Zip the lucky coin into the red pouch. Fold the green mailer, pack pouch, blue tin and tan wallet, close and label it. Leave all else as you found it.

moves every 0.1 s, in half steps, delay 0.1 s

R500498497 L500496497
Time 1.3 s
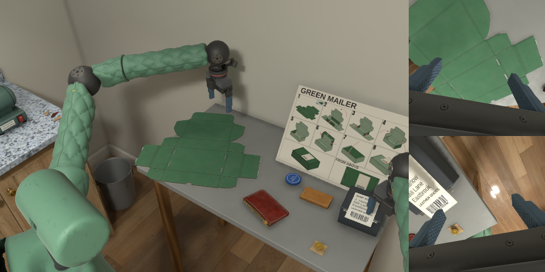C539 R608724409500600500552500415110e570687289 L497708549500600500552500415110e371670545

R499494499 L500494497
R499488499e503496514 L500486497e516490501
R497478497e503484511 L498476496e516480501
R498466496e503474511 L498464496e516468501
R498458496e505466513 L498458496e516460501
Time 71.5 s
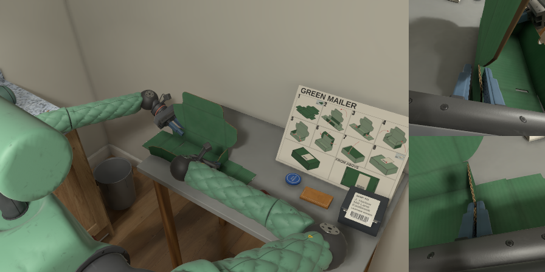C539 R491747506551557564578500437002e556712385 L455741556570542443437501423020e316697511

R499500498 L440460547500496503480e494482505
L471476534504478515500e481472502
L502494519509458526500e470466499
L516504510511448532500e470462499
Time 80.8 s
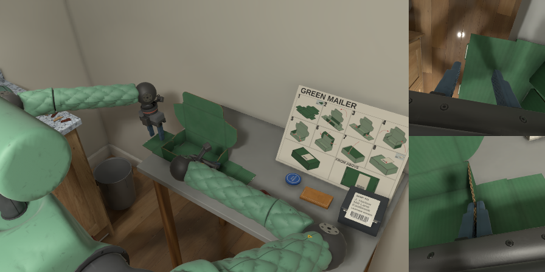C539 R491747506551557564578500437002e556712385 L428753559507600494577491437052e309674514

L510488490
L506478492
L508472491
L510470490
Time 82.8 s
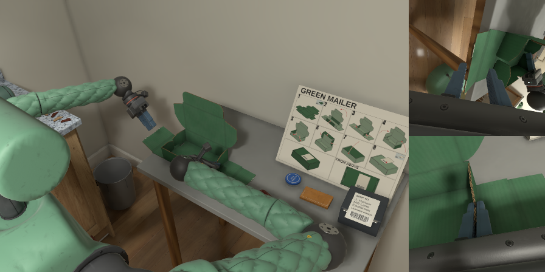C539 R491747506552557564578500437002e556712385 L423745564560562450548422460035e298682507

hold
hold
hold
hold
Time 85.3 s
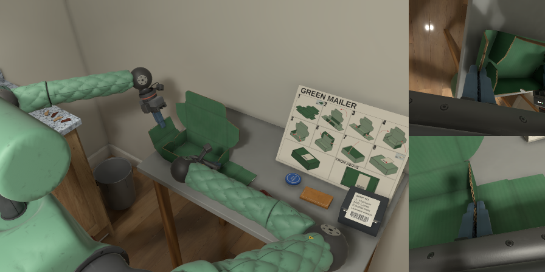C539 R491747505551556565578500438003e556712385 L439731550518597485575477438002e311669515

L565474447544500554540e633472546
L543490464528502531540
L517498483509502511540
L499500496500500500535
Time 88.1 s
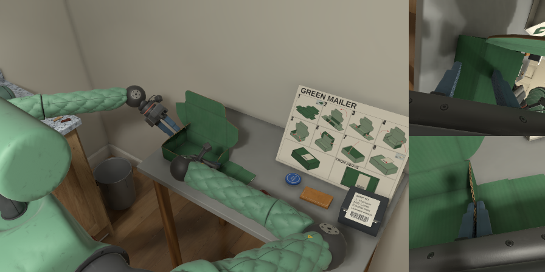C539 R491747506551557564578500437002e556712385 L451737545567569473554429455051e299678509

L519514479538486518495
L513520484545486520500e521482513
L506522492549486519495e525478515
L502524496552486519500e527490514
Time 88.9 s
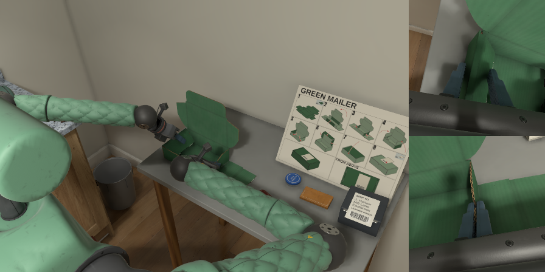C539 R491747505551557564578500438002e556712385 L453745542546580539576487437022e305673513

L496516501519498508500
L491520508510500510500
L488524510508500509490
L489524512506498508500
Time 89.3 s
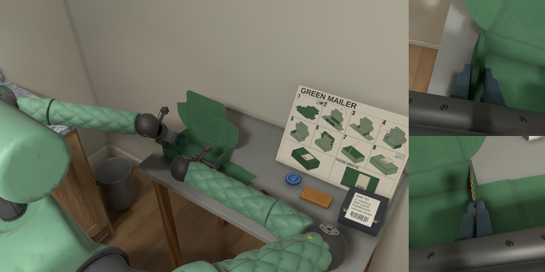C539 R491747505552557564578500437002e555712385 L453745542544576547576496436021e306674513

hold
hold
L493518511502498509500
L496512511502500509500
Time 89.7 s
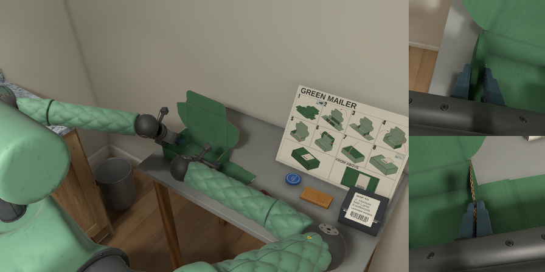C539 R491747506552557564578500437002e555712386 L453745543544575548576497435021e306675513

L500504510502502509500
L502498509
L501498504502500506500
hold
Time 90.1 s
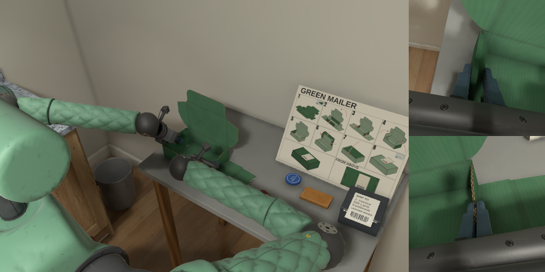C539 R491747506552557563577500436002e555712386 L454745544544576547575498434021e307674513

hold
L504498499504500505513
L512500498503502503514
L513504497501502504500
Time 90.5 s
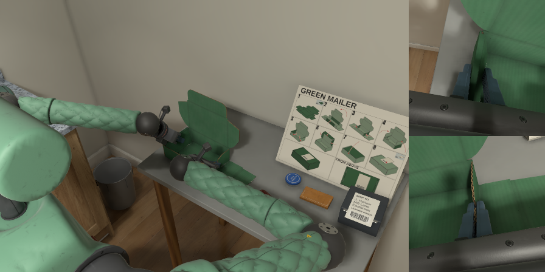C539 R491747506552557563577500437003e555712386 L455745544544576547574498433021e307674513

L507510496
L500514497
L497514497
hold
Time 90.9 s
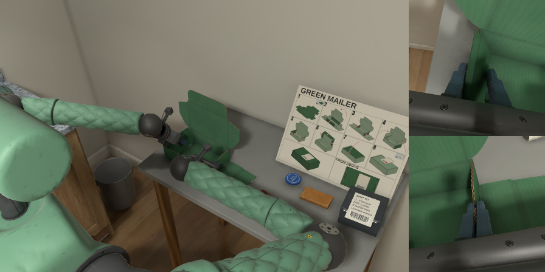C539 R491747506552557564578500437003e555712386 L456747543544577547574499432035e309675514

L499502498
hold
hold
L502502499
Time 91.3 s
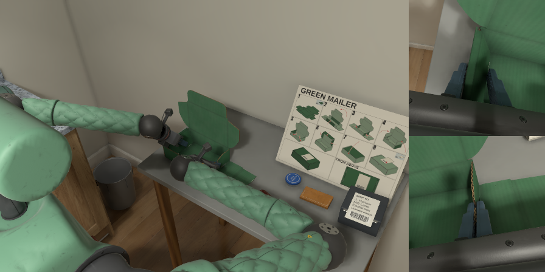C539 R491747506552557564578500437002e555712385 L456748543543577547574500433035e309676514

L502504499500500500491
L497502500497500497500
L494496502496500495484
L494494502494500492500
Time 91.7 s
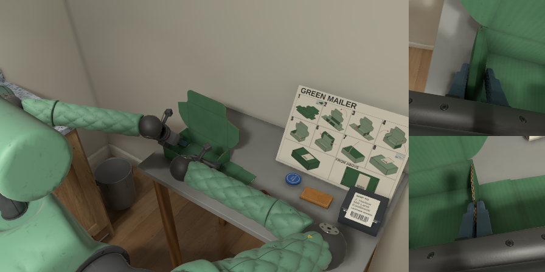C539 R491747506552557564578500437002e555712385 L455749544545577546574497433025e308676513

L494492502494500492490
L494492505497500497490
L495494504505500503490e509496505
L497496503509500508491
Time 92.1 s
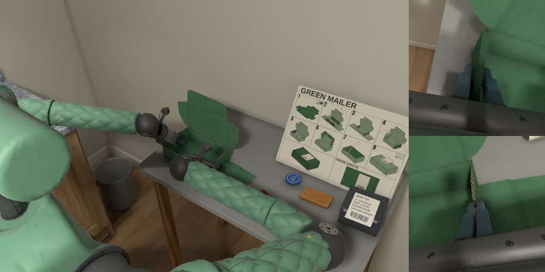C539 R491747506552557564577500437002e555712385 L454748545547577543574492433017e306676513

L500496500510500510492
L499498498506500508493
L499498496503500503495
L500498497501500502495
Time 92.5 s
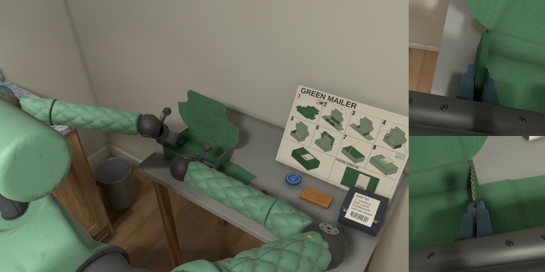C539 R491747506552557564578500437002e555712386 L454748545544577547574500433009e308675513

L500498497500502500495
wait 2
L500508497500500500507
L502518499
L502524499
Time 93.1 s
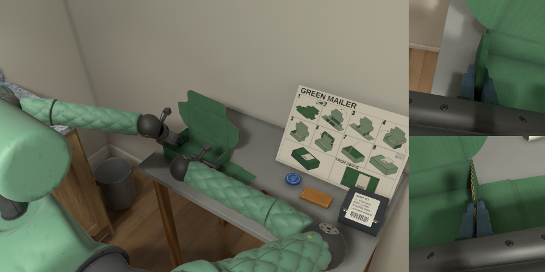C539 R491747506552557564577500437002e555712385 L454748545543576548574500433009e308675514

L502526499
L502522499
L502524499500500500507
L502528499
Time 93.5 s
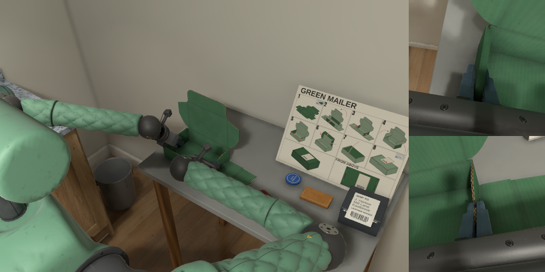C539 R491747506552557564578500437002e555712386 L454751545543578547574500433010e309676514

L503532500
L503532500
L504530502506500495514
L504528502
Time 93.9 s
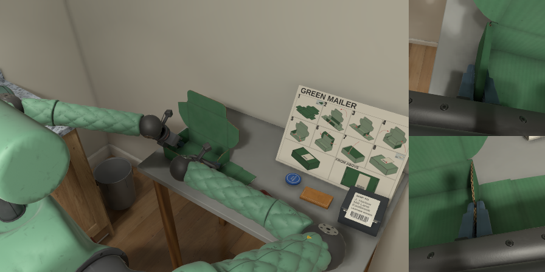C539 R491747506552557563577500437002e555712386 L454752545541580545574500433020e310676514

hold
hold
L503522503
L504498505
L504476505e497496500
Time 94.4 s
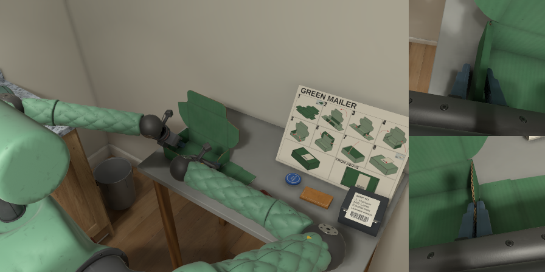C539 R491747506552557564578500437002e555712386 L454752545540580544574500433024e310676514

L504472502
hold
hold
hold
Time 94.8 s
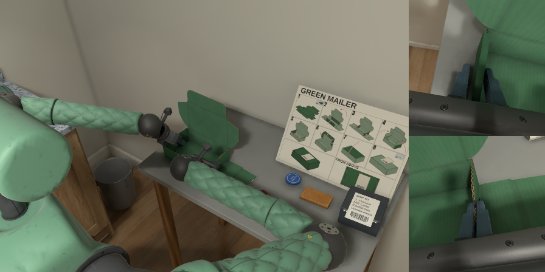C539 R491747506552557564578500437002e555712385 L454749545543577547574500433024e308675514

hold
hold
hold
L500496497502500499476
hold
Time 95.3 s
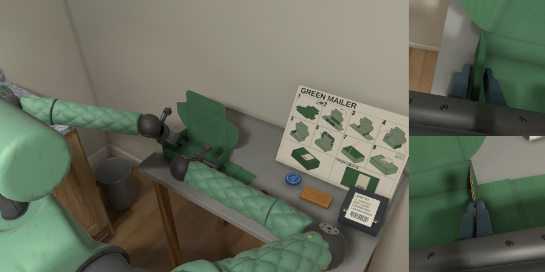C539 R491747506552557564578500437002e555712385 L454749545543577547574500433024e308675514

hold
hold
L502498496
hold
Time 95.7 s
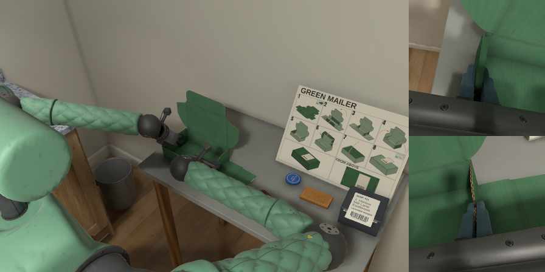C539 R491747506552557564578500437002e556712385 L454748546543576548575500433009e308675514

R502498499500500500522
hold
hold
hold
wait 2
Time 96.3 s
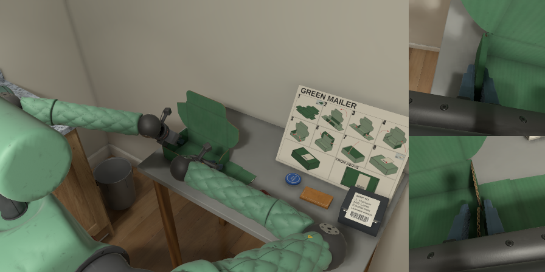C539 R491747506551558564578500437024e556712385 L454748545543576548575500433009e308675514

R495478488497500503500
R490444472490500510500
R500430456479500522528e520476489
R524452444467502535500e530480470
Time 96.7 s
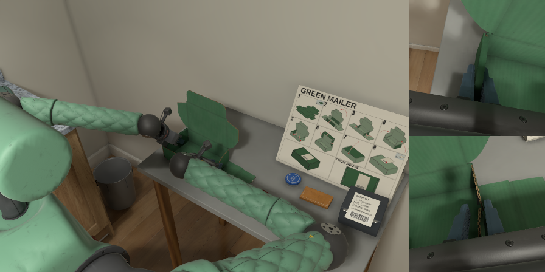C539 R490741502548563561578501437024e558709384 L454748545543576548574500433009e308675514

R547482441456502544500e536488452
R561508439451502551500e533502442
R569524451451500551500e526508447
R572534464453500549500e515512462
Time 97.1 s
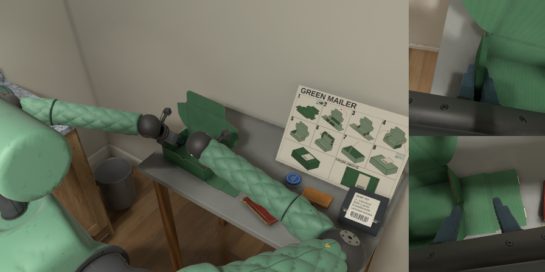C539 R498738492528587540576505436052e564707375 L454748545544576548574500433009e308675514

R566546479456502544500e503516479
R554560487465502536500
R535552492478500523500
R516526494490500510500
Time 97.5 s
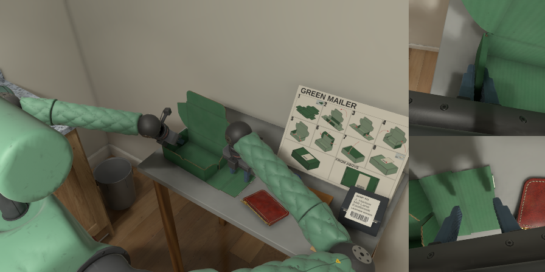C539 R512748487498599510574508433052e566711368 L454748545544576548574500433009e308675514

R505504496
hold
hold
hold
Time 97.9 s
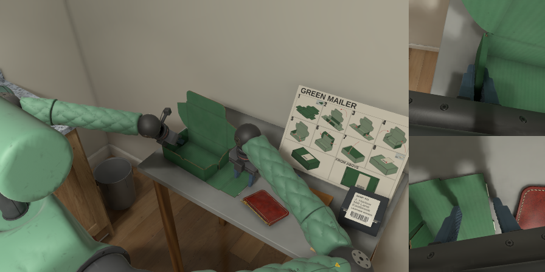C539 R514751487493600506574509433052e566712367 L454748545544576548574500433009e308675514

hold
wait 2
Re502486512
Re513460513
R502496499500500500500e520442515
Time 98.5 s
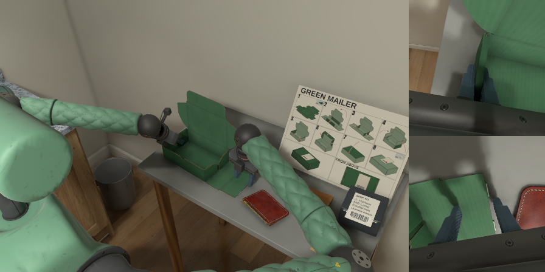C539 R514752487494600506574509433052e566711368 L454748545544576548574500433009e308675514

Re520436518
Re520434515
Re516436516
Re512436518
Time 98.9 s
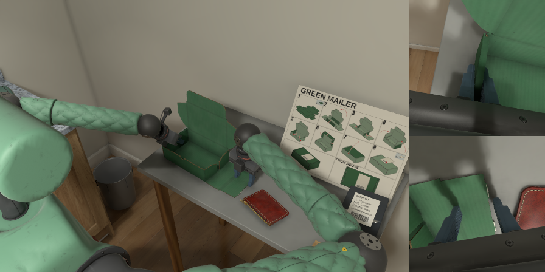C539 R514752487494600506574508433052e571697369 L454748545544576548574500433009e308675514

Re509436521
Re508438519
Re503440523
Re502438522
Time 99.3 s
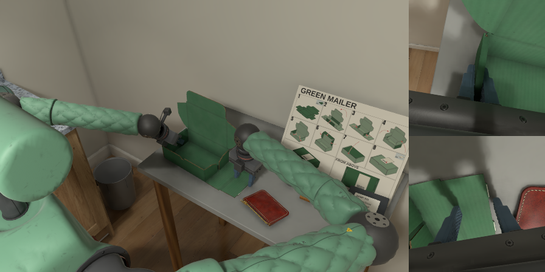C539 R514752487494600506574509433052e575680372 L454748545544576548574500433009e308675513

R500496497e501432523
Re496438527
Re495438525
Re490444529
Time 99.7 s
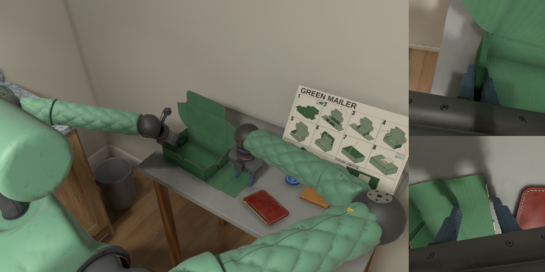C539 R514752487494600506574509433052e576668374 L454748545544576548574500433009e308675513

R500496497
hold
hold
hold
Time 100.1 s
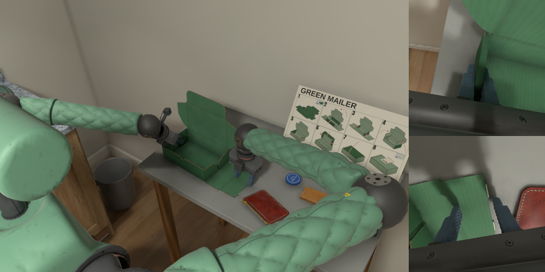C539 R514752487494600506574509433052e576660376 L454748545544576548574500433009e308675514

R495506497
R490514498e490510519
R487510500e488508523
R489498506
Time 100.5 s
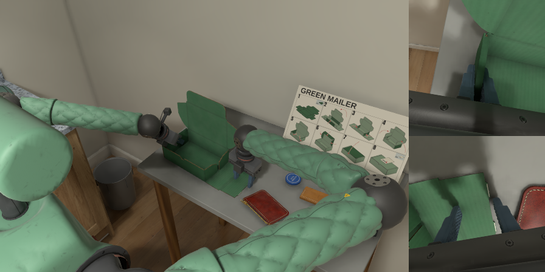C539 R513753487494600506574509433052e575661377 L454748545544576548574500433009e308675513

R491492505
R494482502
R494474502
R491470505
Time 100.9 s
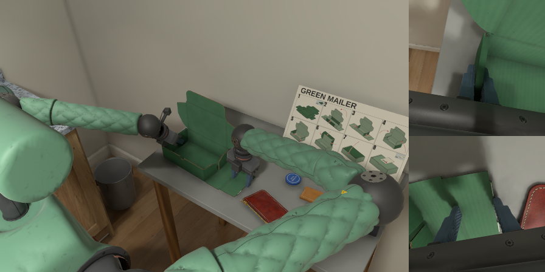C539 R512752488494600505574508433054e574659379 L454748546543576548574500433009e308675513

R488468507
R483466511
R481468515
R480472517
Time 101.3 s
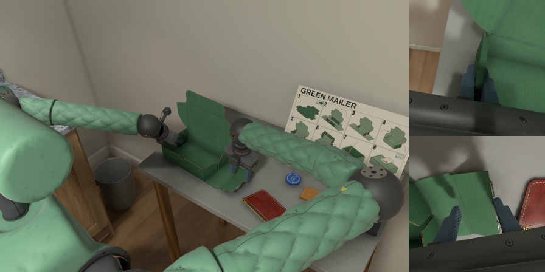C539 R510746489494600505574508433054e574657380 L454748546543576548574500433009e307675513

R479476515
R479482515
R479486515e485504525
R482488512505498506486e491504515
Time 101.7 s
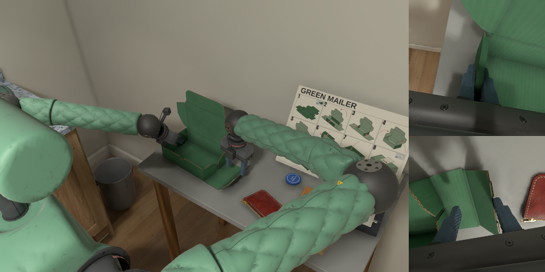C539 R506741492495600505574507433054e571654384 L454748546543576548574501433009e308675513

R499482496522498523500
R525476474538500544480e560560381
R551488452549500553500e570578336
R561508442550500555500e557594326
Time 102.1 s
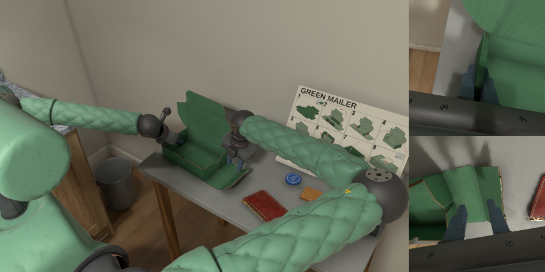C539 R507737492480596518571527435034e578658372 L454748546543576548574500433009e308675514

R547528451547500554500e534618343
R533536468547500552500e511624375
R520534484540502542500e498598416
R512520490522502523500e495554460
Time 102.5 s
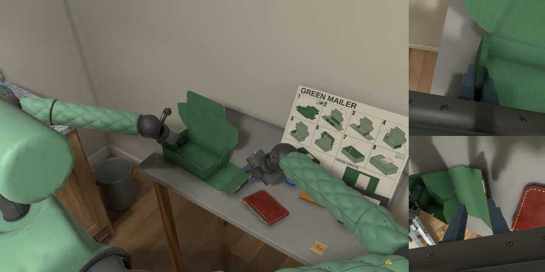C539 R516742483447571546553570453034e586678340 L454748545543576548574500433009e307675513

hold
hold
hold
hold
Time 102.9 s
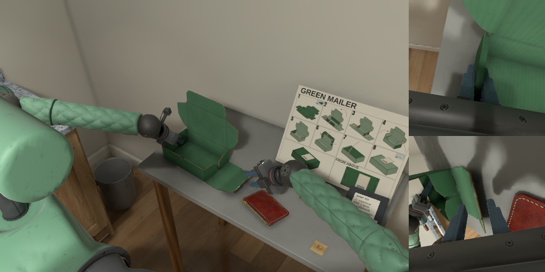C539 R518745482441561553545579459034e586684333 L454748545544576548574500433009e308675513

R489508506504502505500
R477516513507502505500
R470514520505500503500
R471502524501500502494
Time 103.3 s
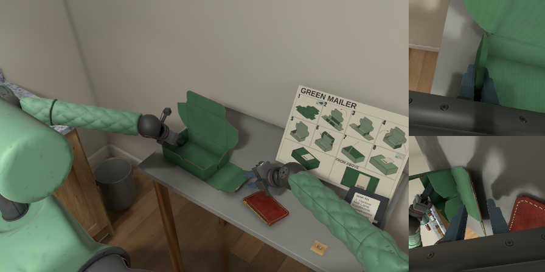C539 R515747484440558555543581461034e585688336 L454748545544576548574500433009e308675513

R480500517
R489500506
hold
R500498497
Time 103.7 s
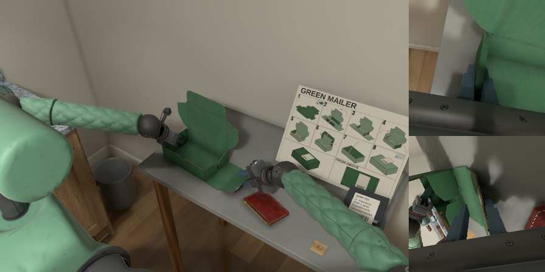C539 R512748487440558555542582461028e584689339 L454748545544576548574500433009e308675513

R500498497503500500472
hold
R499496498500500500500
hold
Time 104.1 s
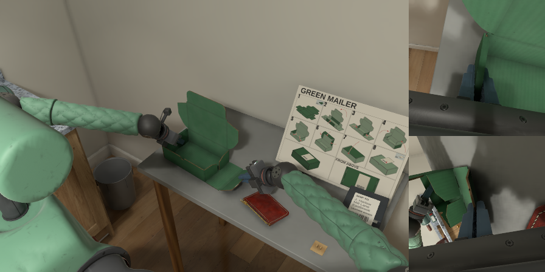C539 R511748487439557556542582462002e584689339 L454748545544576548574500433009e308675513

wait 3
R502498496
R501498494
hold
hold
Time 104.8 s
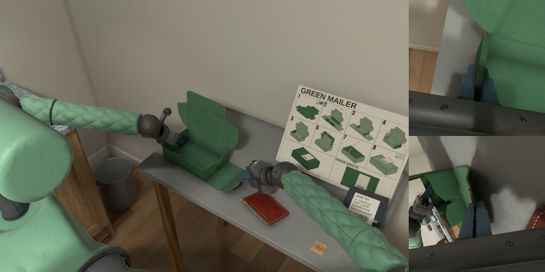C539 R511748487439557556542582462002e584689339 L454748545544576548574500433009e308675513

hold
R494472502483500483500e501458543
R485448510466498465500e499428578
R472430523454498450500e484434616
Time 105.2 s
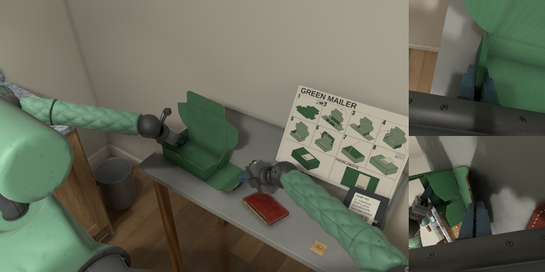C539 R511745488444565551548576456002e584681346 L454748545543576548574500433009e307675513

R463432530450500445500e465456640
R452436539450500445500e445448669
R450448543451500447500e430428676
R447460546454500447500e411444679
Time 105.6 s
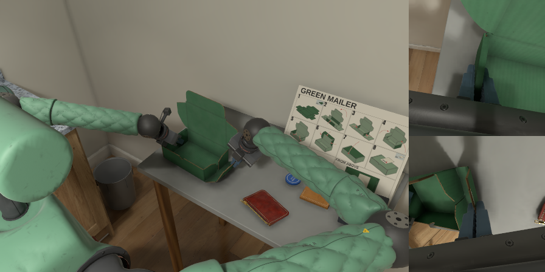C539 R505734493471592526568539438002e579672367 L454748546543576548574501433009e308675513

R444474549457500450500e394464673
R452484539465500461540e404476636
R471494521483500480540
R493502501498500494540
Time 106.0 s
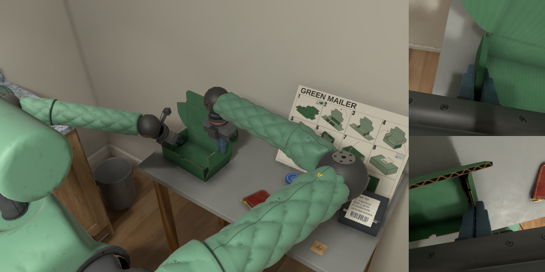C539 R494727503507599492573489433005e559659402 L454748546543576548574500433009e308674514

R502500493503500500529
R502494496
hold
R507494489508500506500
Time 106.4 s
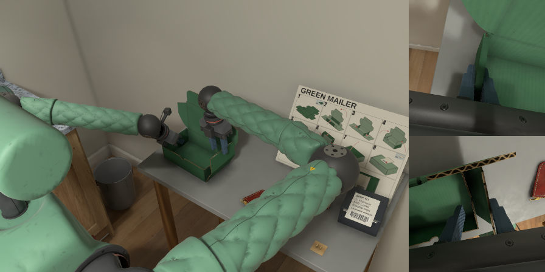C539 R494728503508599493573489433045e559659402 L454748545543576548574500433009e308675514

R527490467525502521500
R551488448539504532500
R564490439548504536500e589558344
R565494441549504537500
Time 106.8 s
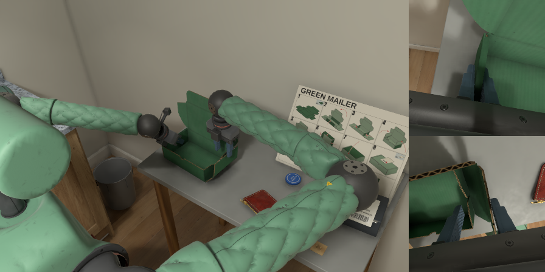C539 R500726496492599513572514432045e575667377 L454748545544576548574500433009e308675514

R564500445547504539500
R559514452547504539500
R555536460549506538500e524592346
R545558473546504537500e505594374
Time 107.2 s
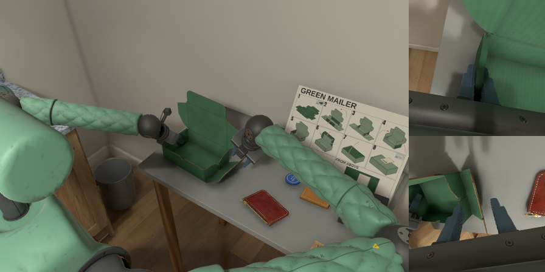C539 R513728486468583545561555442045e585683342 L454748545544576548574500433009e307675513

R528578490538504531500e490592415
R505576509528504521500
R470540533516502510500
R445504553
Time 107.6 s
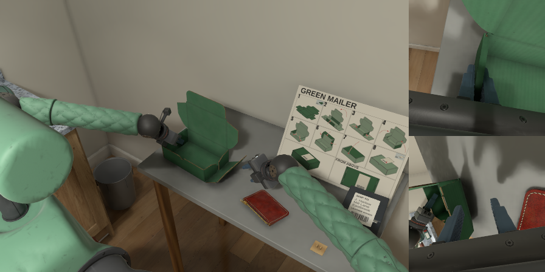C539 R517742486456563564547577457045e582698333 L454748545543576548574500433009e307675513

R434486559501500502500
R436484555e479510582
R444478549e483502574
R452472539500500497500e483496568
